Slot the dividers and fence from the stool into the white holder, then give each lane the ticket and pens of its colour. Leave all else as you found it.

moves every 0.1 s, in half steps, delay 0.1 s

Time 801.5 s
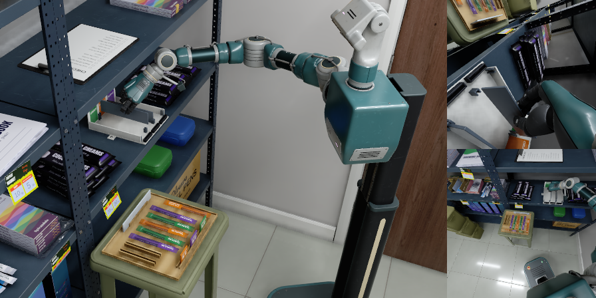C538 R428779670447582520464500407001t515539625i524554625m506555626r490541559l478541554e539734702

hold
hold
hold
R498504502497500505500
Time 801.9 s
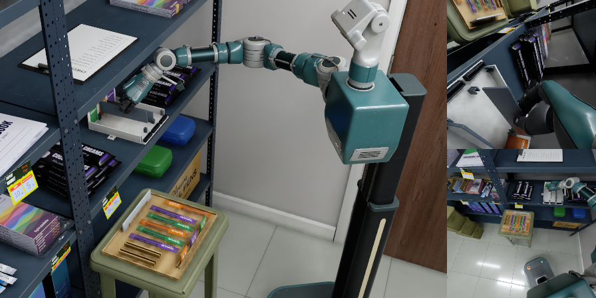C538 R428779670447582520464500407001t515539625i524554625m506555626r490541559l478541554e539734702

R493508505492500511500
R495508503
R500504500
R503506496
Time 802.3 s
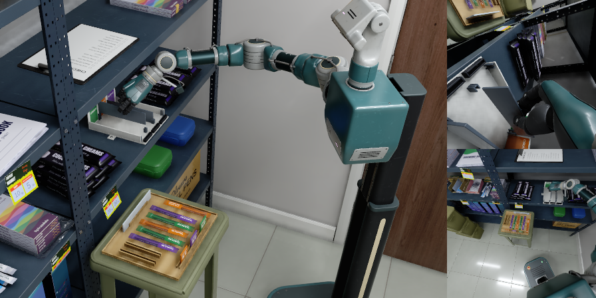C538 R426781671443580517464495407001t515539625i524554625m506555626r490541559l478541554e540736702

R505514497
R504520499
R502520498t501506498m500497498
R502520498
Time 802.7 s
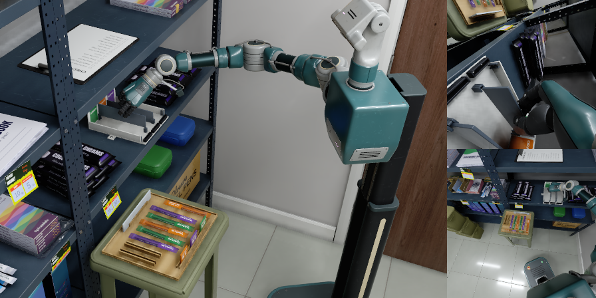C538 R426785671443580517464495407001t515539625i524554625m506555626r490541559l478541554e540738701

R503518496
R505514497
R505508497
R502502498
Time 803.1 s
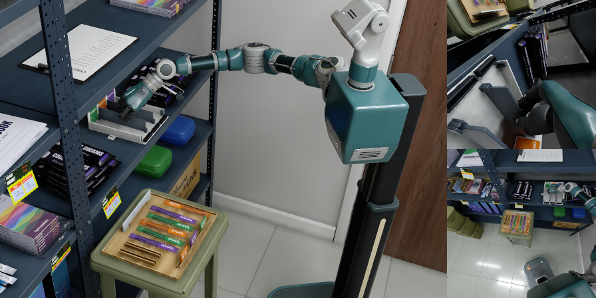C538 R426788671443580517464495407000t515539625i524554625m506555625r490541559l478541554e540739701

hold
hold
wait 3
R505498497
hold
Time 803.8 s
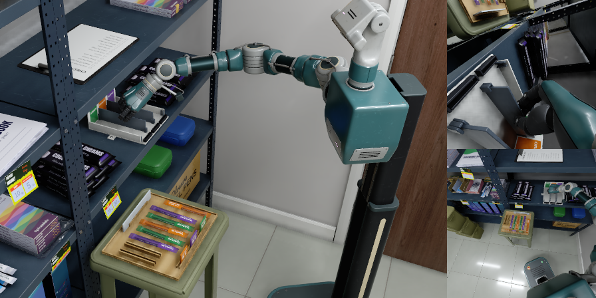C538 R426789671443580517465495407001t515539625i524554625m506555625r490541559l478541554e540739700

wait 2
Rt500503499i500498499m500499499
Rt500499500i500499500m500499500
Ri500501500m500501500
Rt500499500i500502500m500502500
Rt500498500i500503500m500503500
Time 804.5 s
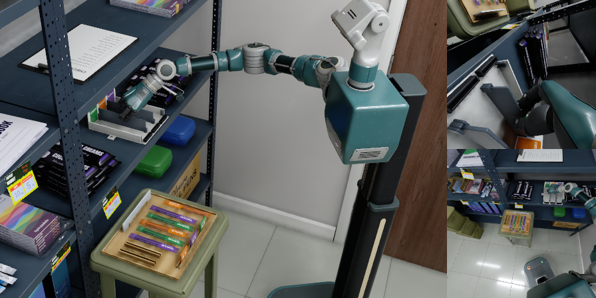C538 R426789671443580517465495407003t515537625i524555626m506556626r490541559l478541554e540739701

Rt500497500i500503500m500503500
Rt500494500i500506500m500505500r500500502l500500502
Rr500499504
Rt500497500r500499505
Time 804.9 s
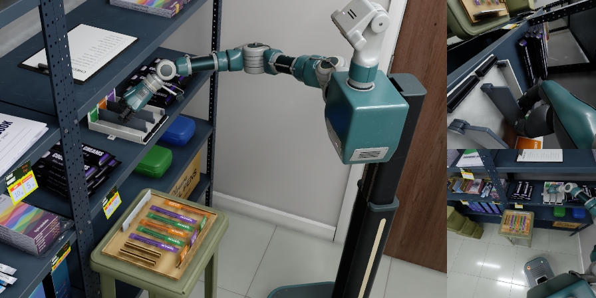C538 R426789671443580517464495407012t515533625i524560625m506561625r490541560l478541555e540739701

Rr500499504l500500502
R505488497r500500502
R507472495500502500500i499500500r500500501l500500502
R523464486498506502500r500500501l501498503
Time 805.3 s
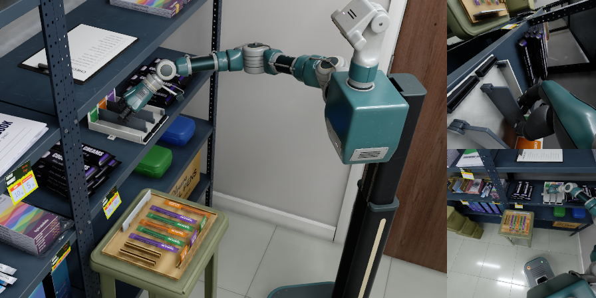C538 R426787671443580517464495407016t515531625i524562626m506562625r490540565l478541557e540738701

R546470475494510501500
R571482463490514498500l500499501e541474541
R587490452488516498500e549474542
R595496444486518497500e551480539
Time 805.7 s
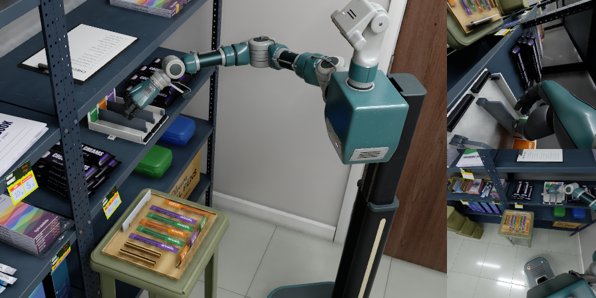C538 R436782666445581518457491410016t515531625i523562625m506562625r490540566l478539559e549733710

R600500440486520497500l501500500e552486535
R598500438484522497500
R593504435482524496500
R577504432480528496500
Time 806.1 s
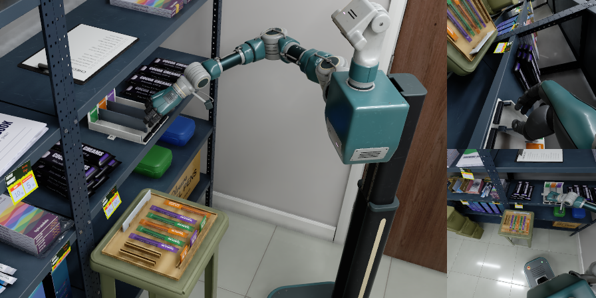C538 R457782654449584518444483419016t515531625i523562625m506562625r490540566l479539559e558732715

R556506432480530496500
R536508434478532496500
R521510437478532496500
R510510439478532496500
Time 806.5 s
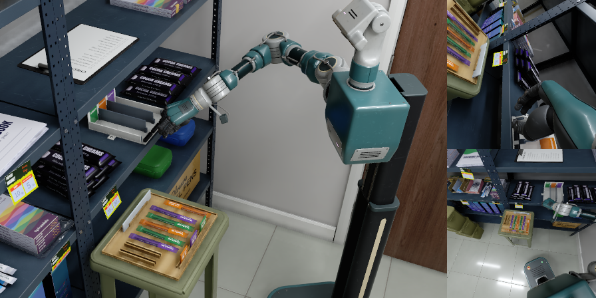C538 R467784641455588516427474436016t515531625i523562625m506562625r490540566l479539559e556738713

R504510440478532498500
R495512442480532498500
R491512443480532496500e457544451
R485512444480532496500
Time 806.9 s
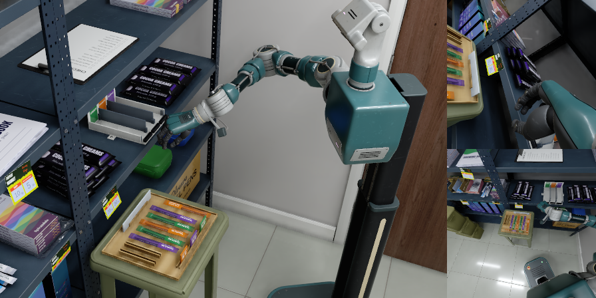C538 R467786630459590513416468456016t515531625i523562625m506562625r490540566l479539559e550746706

R483514444480532496500
R483514444480532498500
R483514444480532498500
R482514445480532498500
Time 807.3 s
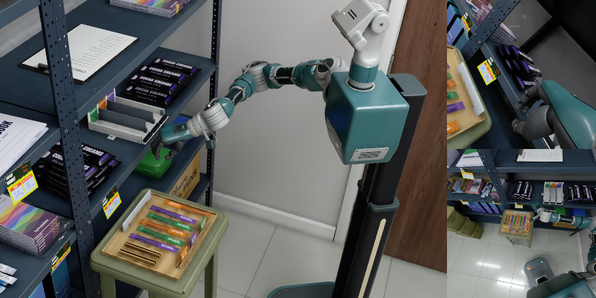C538 R463790617465593507407466485016t515531625i523562625m506562625r490540566l479539559e539758690

R482512445480530498500
R482514445480530496500e473530429
R483514444480532496500e474526425
R480520439480532498500e477528420
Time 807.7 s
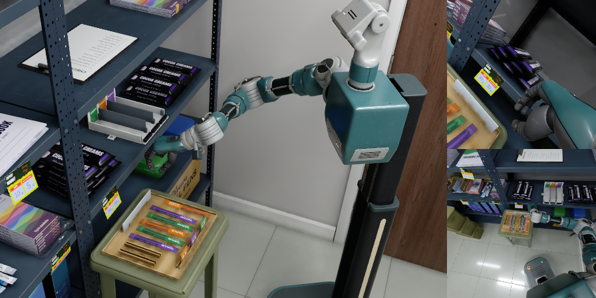C538 R459793606469595501406469511016t515531625i523562625m506562625r490540566l479539559e534765675

R479532433480530498500
R478542434484524499500
R483548444490516498500
R486544456494508499500
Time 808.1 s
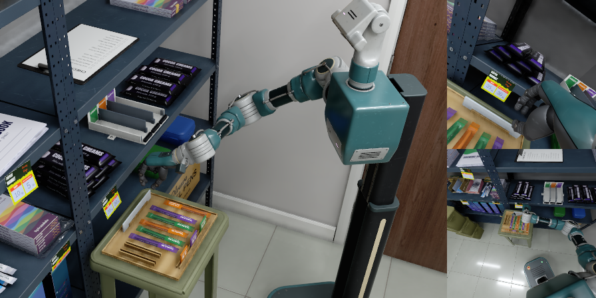C538 R455799594470595495409473532016t515531625i523562625m506562625r490540566l479539559e532770661

R492534468498504502500
R496522481
hold
hold
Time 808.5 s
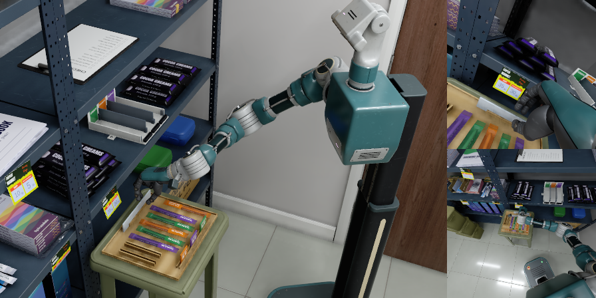C538 R452807587470595494411474537016t515531625i523562625m506562625r490540566l479539559e532773653

R502498498
hold
R496504499
R485514501
R477526504
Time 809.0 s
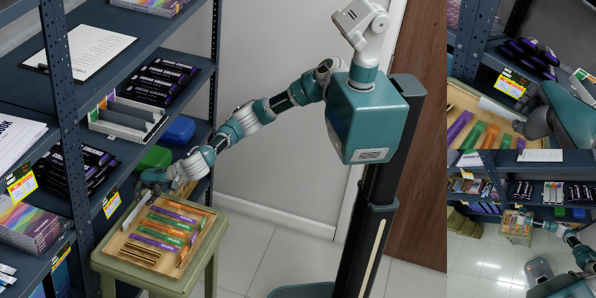C538 R452808587470595494411474537016t515531625i523562625m506562625r490540566l479539559e532773652

R473536505e496496491
R477538504
R489534502500500500500
R500522500
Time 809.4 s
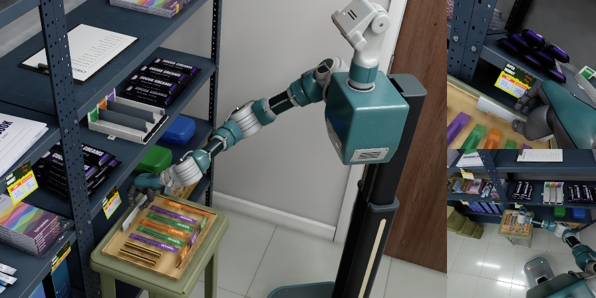C538 R446816588470595494411474536016t515531625i523562625m506562625r490540566l479539559e531773650

R502510498
hold
hold
hold
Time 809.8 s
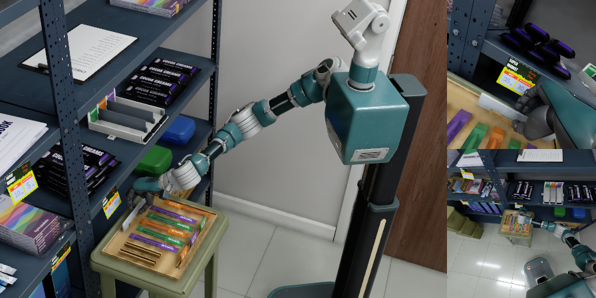C538 R446818588470595494411474537016t515531625i523562625m506562625r490540566l479539559e532774650

Rt500507500i500495500m500495500
hold
Rt500507500i500494500m500494500
Rt500506500i500494500m500494500
Rt500506500i500494500m500494500
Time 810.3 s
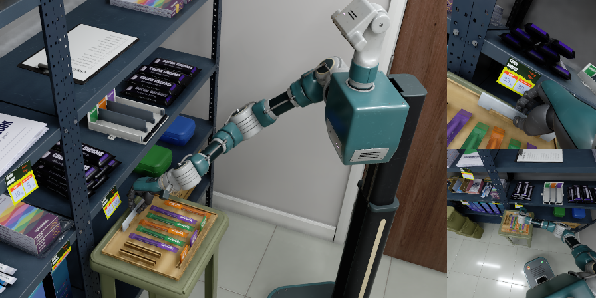C538 R446818588470595494411474537002t515538625i524556626m506555626r490540566l479539559e532774650

Rt500504499i500498499m500499499
Rt501509497i499497498m500498498r500501498l500500499
Rt501509496r500500497l500500497
R502490498r500500497
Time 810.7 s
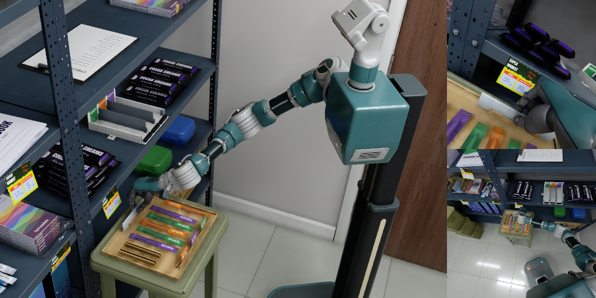C538 R446818588470595494411474537001t515540625i524555626m506555626r490540564l479539558e532774650

R502472498r500500497l500500498
R510452502r500500497l500501498
R524438505
R538428512e495486534
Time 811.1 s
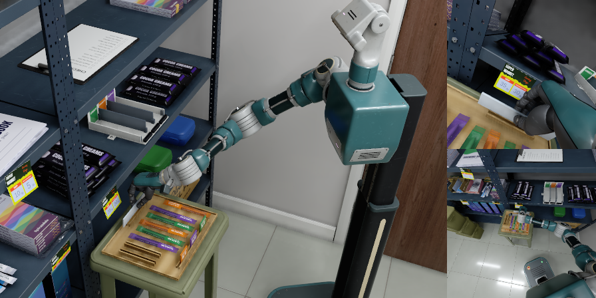C538 R447812588470595494411474537000t515540624i524555626m506555626r490540561l479540555e531773651

R549420520t501507498r500501499l500500499e496484542
R549424538498500498500e503484556
R546438564499500496500e512484572
R540454586499498494500r499501499
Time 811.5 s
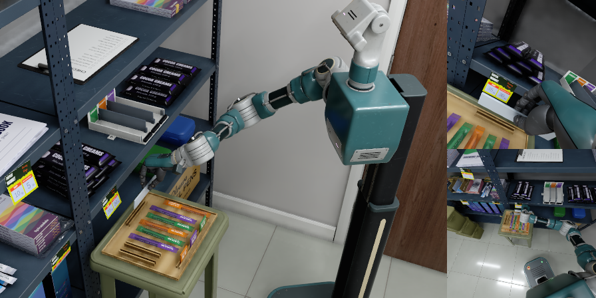C538 R457795597471595493410475537001t515539625i524555626m506555625r490541560l478540554e532769664

R533468598499498494500
R531474602497500493500
R531476602497500493500
R529474600499498494500e544462595
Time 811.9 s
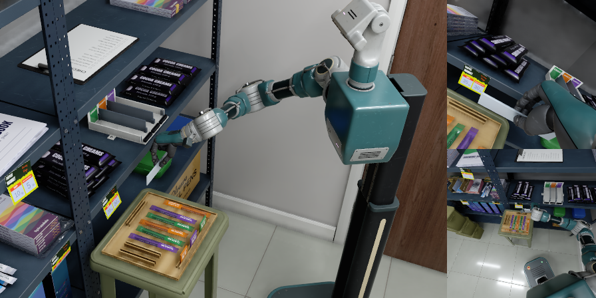C538 R463789615474596491409479536001t515539625i524555626m506555625r490542559l478540554e537767679

R529474600499498496500e549454593
R527476601499500496500e553450590
R524476603497500493500
R510478604497498493500
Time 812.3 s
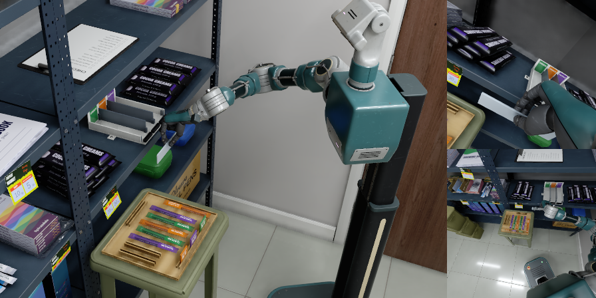C538 R469785636478597490408482536001t515539625i524555626m506555625r490542559l478540554e547758698

R492480602499498496500
R468486598499500496500
R448490586499500496500
R439494569
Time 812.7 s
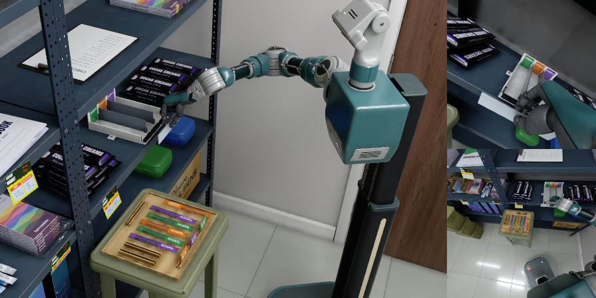C538 R465781657482598488407487535001t515539625i524555626m506555625r490542559l478540554e557747711

R441498551
R450500535500500500500
R463500523
R477500512
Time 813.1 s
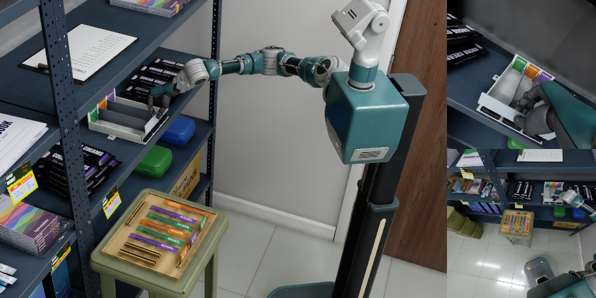C538 R453781668483598488407488535001t515539625i524555626m506555625r490542559l478540554e555747710

R491500504
hold
hold
hold
R496504501505502503500
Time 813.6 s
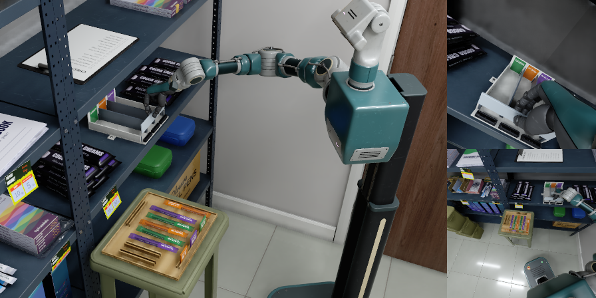C538 R451782669483598488407488535001t515539625i524555626m506555625r490542559l478540554e554747708

R489512504509504508500
R491512502
R500508500
R504508499
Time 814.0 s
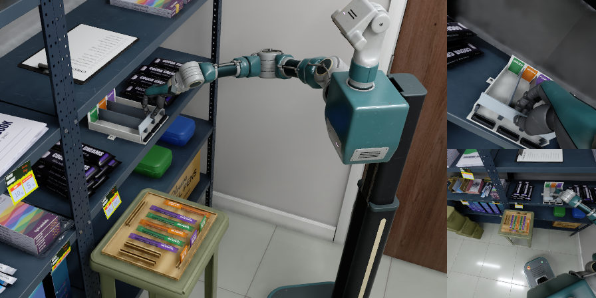C538 R448784670479598492408484536001t515539625i524555626m506555625r490542559l478540554e553749707

R504514499
R502518498
R502518498e500500500
R502518498
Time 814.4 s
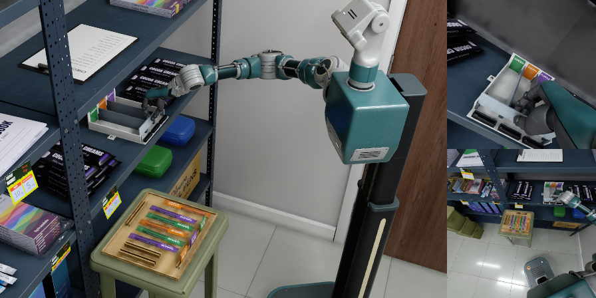C538 R449787670480598492408484536001t515539625i524555626m506555625r490542559l478540554e554750707

R502516498
R502516498
R502510498
R502504498
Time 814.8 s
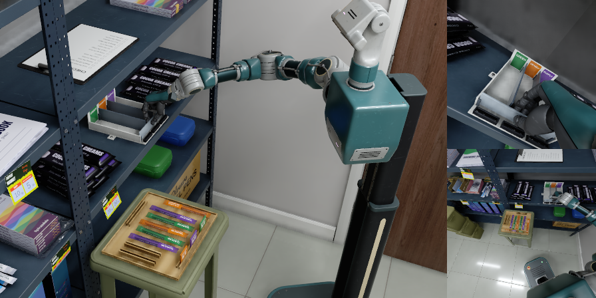C538 R449791670479598492408484536001t515539625i524555626m506555625r490542559l478540554e554750707

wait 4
R502500498
hold
hold
Rt500503499i500499499m500498499
Rt500499500i500499500m500499500
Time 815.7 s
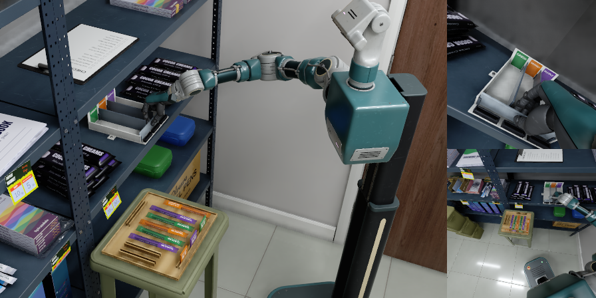C538 R449791670479598492408484536001t515540625i524555625m506555625r490542559l478540554e554750707

R502500498i500501500m500501500
Rt500499500i500502500m500502500
Rt500498500i500503500m500503500
Rt500497500i500503500m500503500
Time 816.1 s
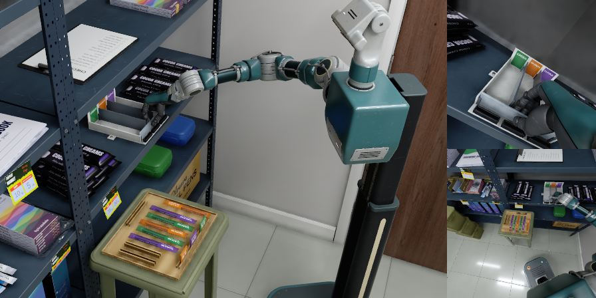C538 R449791670480598492408484536004t515538625i524557625m506556625r490542559l478540554e554751707

Rt500494500i500505500m500505500r500500502l500500502
hold
hold
Rr500500502l500500502
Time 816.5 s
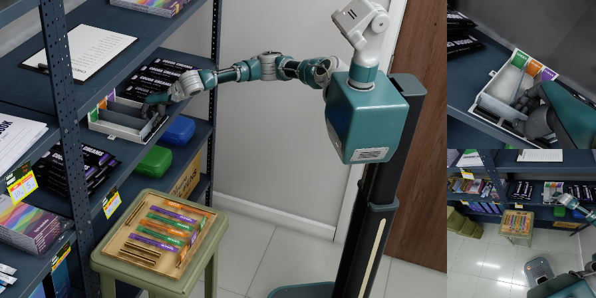C538 R449791670479598492408484536015t515532625i524562625m506562625r490541561l478540556e554751707

R503488496
R505472497r500500502
R515460487r500500502l501500501
R535458468502500498500r500500502l501500501
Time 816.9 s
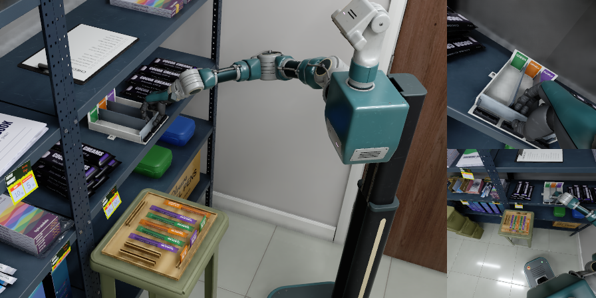C538 R449788670479598492408484536016t515532625i524562625m506562626r490541563l478540557e554749708

R555468448503500496500
R571482431501502496500r500499501l500499501
R577494420501502494500
R577498411502500492500r500499501e488514487
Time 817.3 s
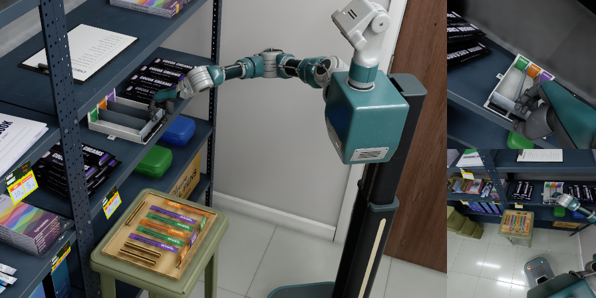C538 R459783661481598493408485536016t515532625i524562625m506562626r490541565l478540559e555749708

R570504406504500493500l501500501e476522475
R561508400503500495500
R550512394502500492500
R540514390502500492500
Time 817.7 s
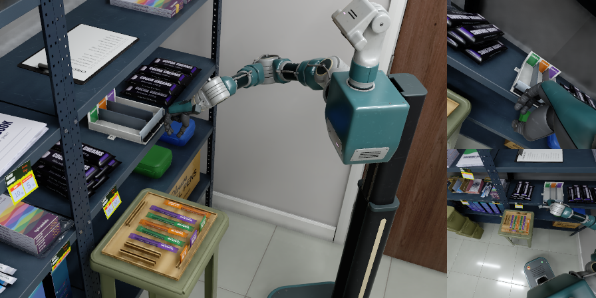C538 R473783642485599495408488537016t515532625i524562625m506562626r490540566l479539560e550754703

R535516389504500493500
R533518388503500495500e450538414
R532518390504500493500e455532411
R532518390502502492500e458528404
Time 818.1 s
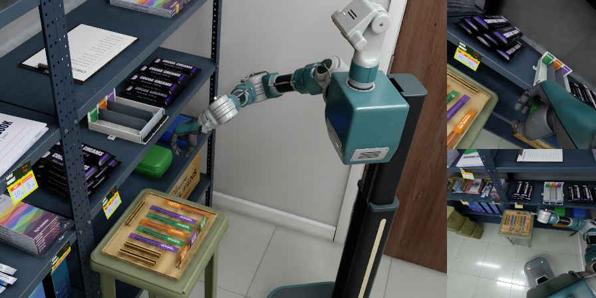C538 R481787620490599496407492537016t515532625i524562625m506562626r490540566l479539560e540763686

R532518390501502494500
R530518390503500495500
R530518390503500495500
R530518390501500494500e473500401
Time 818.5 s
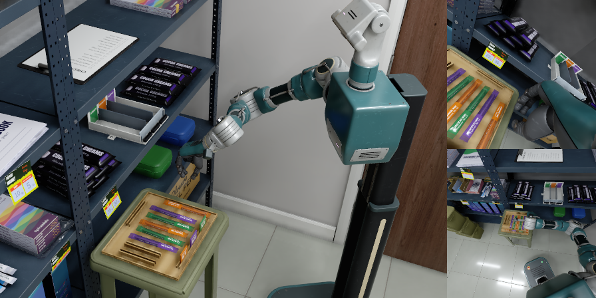C538 R488791594495600499407496537016t515532625i524562625m506562626r490540566l479539560e531770659

R532524392501500494500e471486411
R531532398501500494500e480488414
R526542411501500496500e489490424
R520548429500500498500e497496442
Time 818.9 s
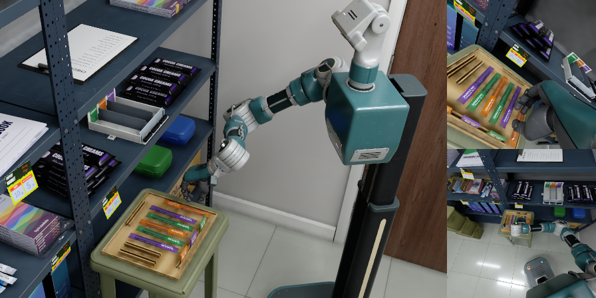C538 R494797572500600500407500538016t515532625i524562625m506562626r490540566l479539560e527768641

R516544450e504504458
R513536466
R508524479
hold
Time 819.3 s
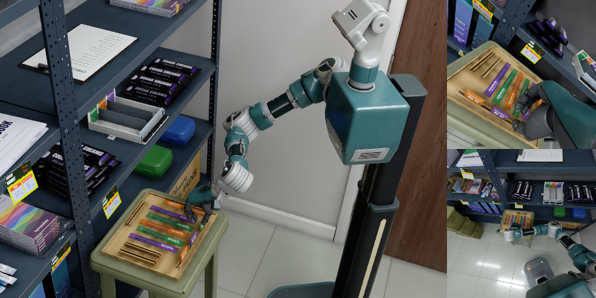C538 R496806563500600500407500538016t515532625i524562625m506562626r490540566l479539560e528770635

hold
hold
hold
R495508495
R486520489
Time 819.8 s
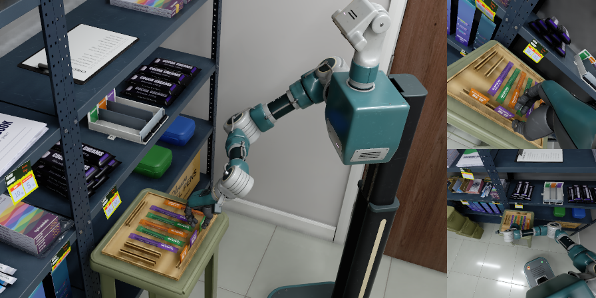C538 R496807562500600500407500538016t515532625i524562625m506562626r490540566l479539560e528770634

R482532486
R484536489
R491534492
R496526497
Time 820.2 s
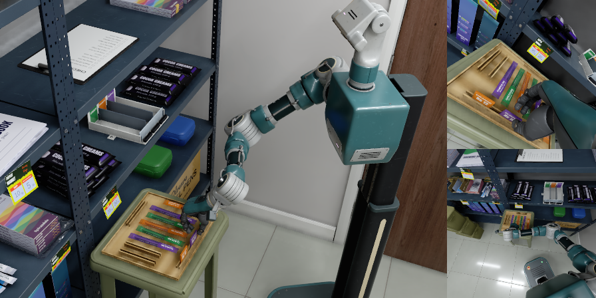C538 R493814560500600500407500538016t515532625i524562625m506562626r490540566l479539560e529771632

R502514498
hold
R502500498
hold
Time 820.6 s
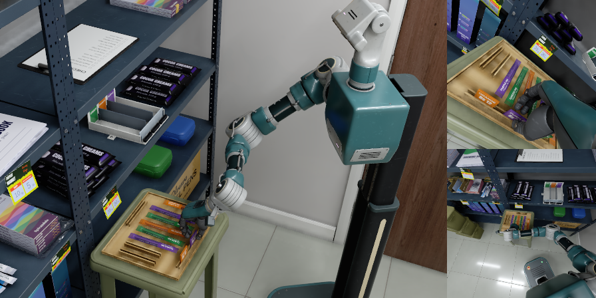C538 R492816560500600500407500538016t515532625i524562625m506562626r490540566l479539560e530772632

Rt500504500i500497500m500497500
Rt500506500i500495500m500494500
Rt500506500i500495500
Rt500506500i500495500m500494500
Rt500506500i500495500m500494500
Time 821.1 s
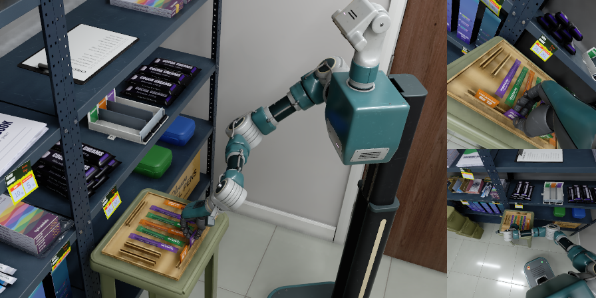C538 R492816560500600500407500538003t515538625i524557626m506556626r490540566l479539560e530772632

Rt500504500i500494500m500497500
Rt500505498i499498499m500498498
Rt501509496i499498498m499497497r500500498l500500498
R502498500r500500497
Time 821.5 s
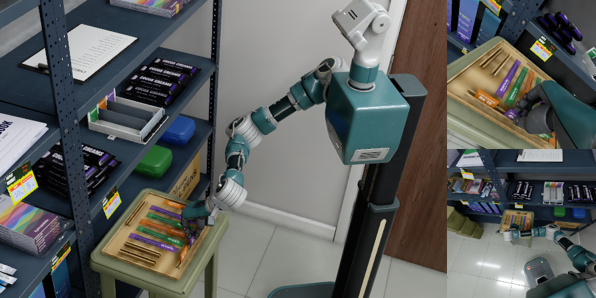C538 R492816560500600500407500538001t515539625i524555626m507555625r490540565l479539559e530772632

R502482500t501508498l501500497
R502462498r500500497
R502442500m500496499r500500497l501500498e482476500
R500428508l500500498e476470505
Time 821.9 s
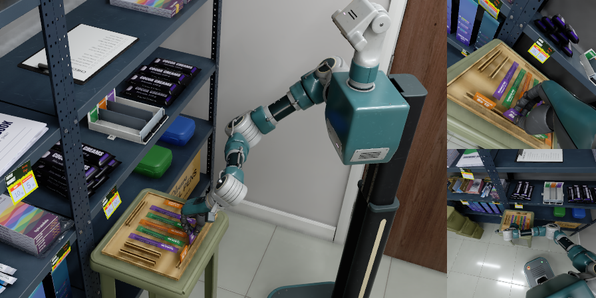C538 R493810560500600500407500538000t515540625i524555625m506555625r490540562l479539556e528770632

R497426536498500500500e477470534
R495434566r500501498l500501498e472462568
R492454592496500501500e481468596
R491472604495500503500e498482610
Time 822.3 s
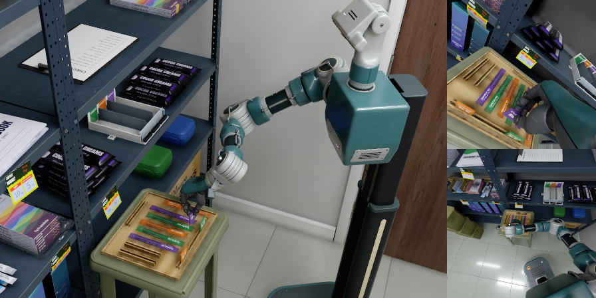C538 R491796572499600498407500537000t515540625i524555625m506555626r490541559l478540554e523763645

R491482608494500501500e514490615
R493484609496500501500e522488615
R491484608496500501500e528484614
R491484608495500503500e536480613
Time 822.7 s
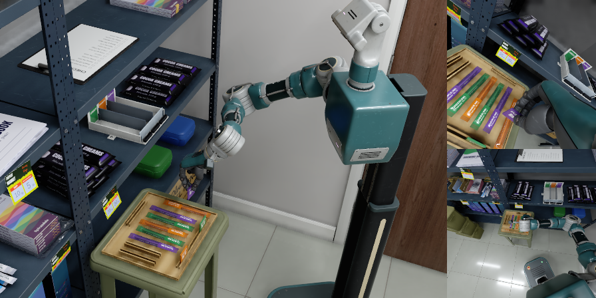C538 R489793595498600494407500537000t515540625i524555625m506555626r490541559l479540554e527760669

R491484608495500503500e545474613
R491484608496500501500e552468608
R491484608494500501500e558462606
R491484606493500503500e567460601
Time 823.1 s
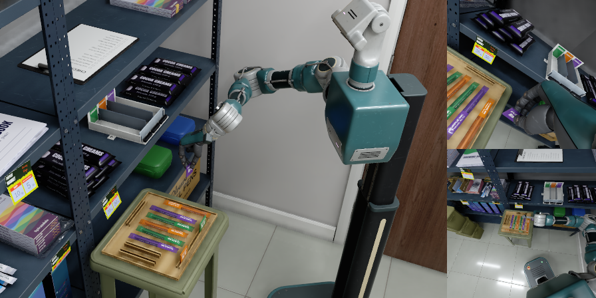C538 R486790618496599489407501537000t515540625i524555625m506555626r490541559l479540554e538754692

R491482608495500503500e573460592
R491482608495500503500
R491484608496500501500
R491482608493500503500
